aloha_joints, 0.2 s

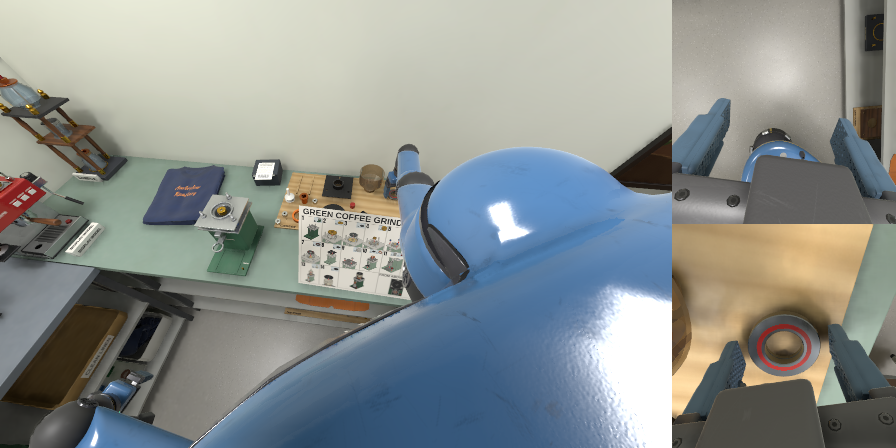R joints 50 55 22 1 -74 -24, 479 -695 831, 3 -2 -100, -45 -89 0, 78. L joints 30 -11 129 0 -98 0, 376 387 888, 29 18 -94, 50 -86 -1, 94. Torso joints 682. Base. Head -38 55. Camera 87 -45 1597, 45 -35 -82, -62 -79 0
[0.519, -0.193, 2.247, -0.008, -1.706, 0.003, 1.00, 0.881, 0.952, 0.378, 0.011, -1.299, -0.414, 0.83, 0.682, 0.000, 0.000, 0.000, -0.663, 0.960]

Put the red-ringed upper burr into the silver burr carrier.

[0.519, -0.193, 2.246, -0.008, -1.706, 0.003, 1.00, 0.880, 0.954, 0.376, 0.011, -1.298, -0.413, 0.57, 0.682, 0.000, 0.000, 0.000, -0.663, 0.960]
